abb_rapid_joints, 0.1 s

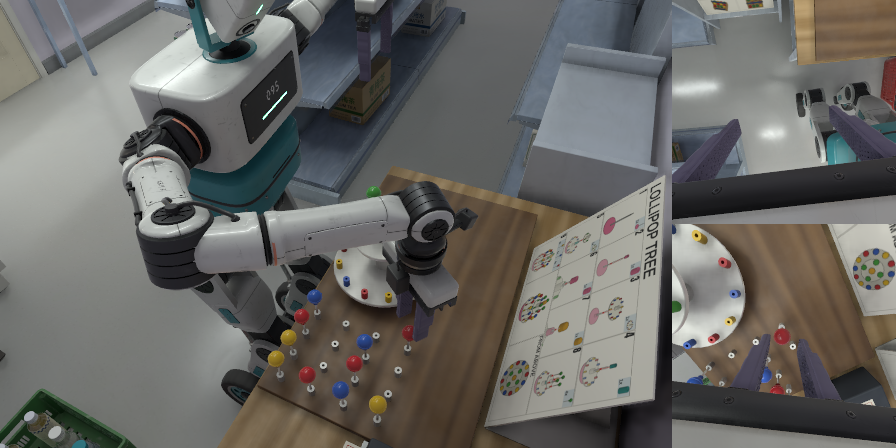R joints 113 42 -113 85 -73 85 -11, 522 -266 128, 0 0 -100, 75 -66 0, 40. L joints 138 76 -93 131 129 -113 64, 250 300 259, 0 0 -100, 0 -100 0, 128. Torso joints 355. Base. Camera 612 -690 823, -31 61 -73, 92 40 -6
T_ROB_R: MoveAbsJ [112.9,42.3,-112.7,84.7,-72.6,85.3,-10.7], vmax, fine, tool0;
T_ROB_R: g_MoveTo 39.6;
T_ROB_L: MoveAbsJ [137.6,75.6,-93.2,131.4,129.4,-112.7,63.7], vmax, fine, tool0;
T_ROB_L: g_MoveTo 128.0;
Set_torso [355.1];
Set_base [0.0,0.0,0.0];

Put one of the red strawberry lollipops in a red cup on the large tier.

T_ROB_R: MoveAbsJ [112.4,42.4,-112.8,85.3,-73.2,84.4,-10.1], vmax, fine, tool0;
Set_base [-0.2,0.0,0.0];
